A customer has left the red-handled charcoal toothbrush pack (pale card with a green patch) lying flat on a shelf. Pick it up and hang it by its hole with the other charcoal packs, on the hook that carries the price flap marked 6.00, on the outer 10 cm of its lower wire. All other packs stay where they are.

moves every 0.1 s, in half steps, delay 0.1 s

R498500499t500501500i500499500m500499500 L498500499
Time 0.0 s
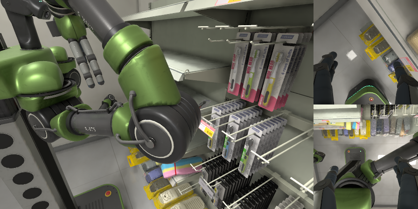C526 R455525355513599508550500414126t500425646i512574647m488574647e505536308 L414694568507597522595500469126t500575645i512426647m488426647e380649476

R497500501501500504500t500509500i500491500m500491500
R499502504503498510500t500512500i500488500m500488500
R501504509505496523500t500511500i500489500m500489500
R503506516508494537500t500510499i500490499m500490499 L500498500
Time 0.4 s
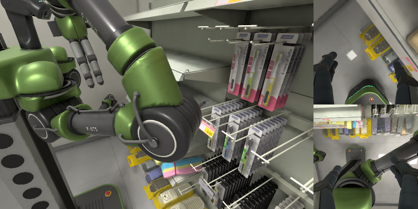C526 R455525355510599509551503414111t500435646i512563647m488563647e506537310 L414694568507597522595500469126t500575645i512426647m488426647e380649476

R505510523507490551500t500511500i500489500m500489500
R504514529508486560500t500511500i500489500m500489500
R503518533507482564500t500512500i500488500m500488500
R498520535504480565500t500511500i500489500m500489500
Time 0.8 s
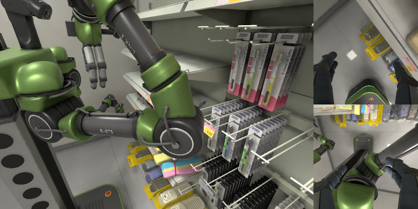C526 R456527360481597513552522417086t500448646i512551647m488551647e514549323 L415694568507597522595500469126t500575645i512426647m488426647e380649476

R494522534502476565500t500511500i500489500m500489500
R492522535500474566500t500511500i500488500m500488500
R492524535500472564500t500512500i500488500m500488500
R492524533499472563500t500512500i500488500m500488500
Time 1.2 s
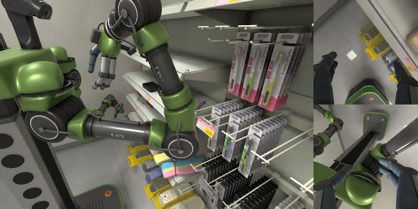C526 R454531365444582509551542425059t500461646i512537647m488537647e517572343 L414694568507597522595500469126t500575645i512426647m488426647e380649476

R493524531499470563500t500512500i500488500m500488500
R494524530499468563500t500506500i500496500m500496500
R494524528499468563500t500511497i500492498m500492498
R495524526499468561500t500505500i500496500m500496500
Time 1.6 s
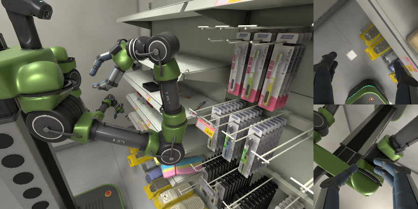C526 R453534371418556496544560433036t500473646i512527647m488527647e511596359 L414694568507597522595500469126t500575645i512426647m488426647e380649476

R496524524497468561500t500509497i500493498m500493498
R498526523497468561500t500518493i500485496m500485496
R500526523497468563500t500503499i500497499m500497499
R501528522497470563500t500509497i500492498m500492498
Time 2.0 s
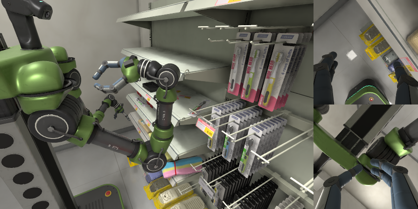C526 R452537375405524478533573439011t500488641i512516644m488516644e495618370 L414694568507597522595500469126t500575645i512426647m488426647e380649476

R503528522497470563500t500489505i500506503m500506503
R505528521495470562500
R510530520494472564500
R512532521492472563500
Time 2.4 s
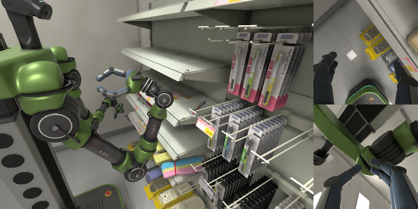C526 R453541379409489461515580442022t500480645i512519646m488519646e473636373 L414694568507597522595500469126t500575645i512426647m488426647e380649476

R516534521492474565500
R518536521490472564500i500501500m500501500
R520538522488474564500
R522540523488474564500
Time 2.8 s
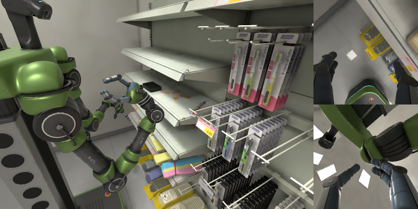C526 R456546382427455449494578438025t500478646i512520647m488520647e450647368 L414694568507597522595500469126t500575645i512426647m488426647e380649476

R526542522486474563500
R529544521486474563500
R532546522486472563500
R536546524484472562500
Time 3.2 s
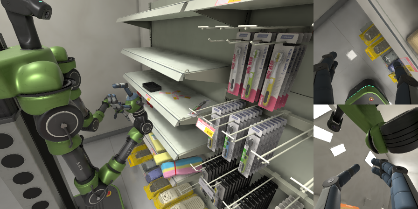C526 R462553386457428445477568430026t500478646i512521647m488521647e431652358 L414694568507597522595500469126t500575645i512426647m488426647e380649476

R542548524484472562500
R547548523484472562500
R551550525484472562500
R553550525484472562500
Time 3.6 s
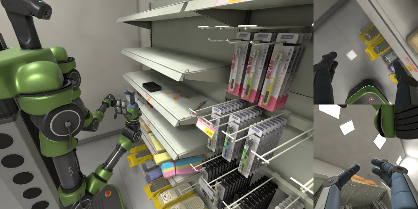C526 R470560391495415448468550420026t500478646i512521647m488521647e419652345 L414694568507597522595500469126t500575645i512426647m488426647e380649476

R554550526485470560500
R557550525485470560500
R557548525485468558500
R554546522487470555500
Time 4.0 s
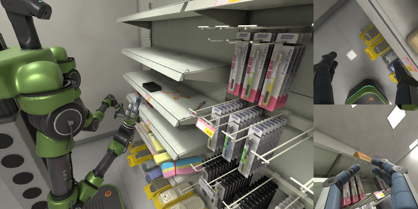C526 R480569396533415459468531411026t500478646i512521647m488521647e413650335 L414694568507597522595500469126t500575645i512426647m488426647e380649476

R543536517490474545500
R530526511492480533500
R517516506495488519500
R508508501498494510500
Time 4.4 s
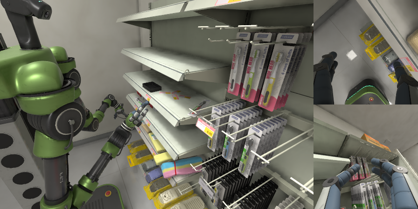C526 R488575399558424470475518405026t500478646i512521647m488521647e411648328 L414694568507597522595500469126t500575645i512426647m488426647e380649477

hold
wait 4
R498498495
hold
R498498495
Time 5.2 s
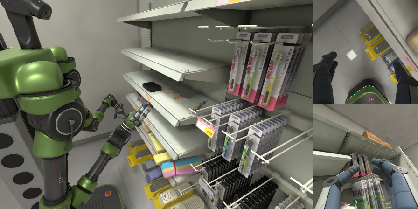C526 R489576399561426471476517404026t500478646i512521647m488521647e410648327 L414694568507597522595500469126t500575645i512426647m488426647e380649477

R498498495
hold
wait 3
R500498500500498500500
R504496508500494500500
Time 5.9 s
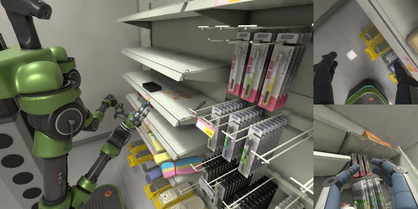C526 R489575399561426471476517404026t500478646i512521647m488521647e410648327 L414694568507597522595500469126t500575645i512426647m488426647e380649477

R511494517499490502500
R518490528497484503500
R526488541496478505500
R530484551495474507500
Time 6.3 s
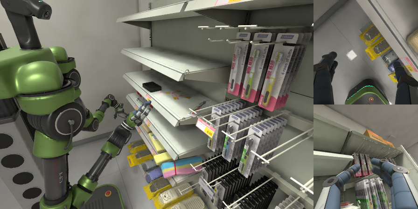C526 R490575402563426475480516403026t500478646i512521647m488521647e411648329 L414694568507597522595500469126t500575645i512426647m488426647e380649477

R538482560495468509500
R541480568492464510500
R546480574489460513500
R548480579486458516500
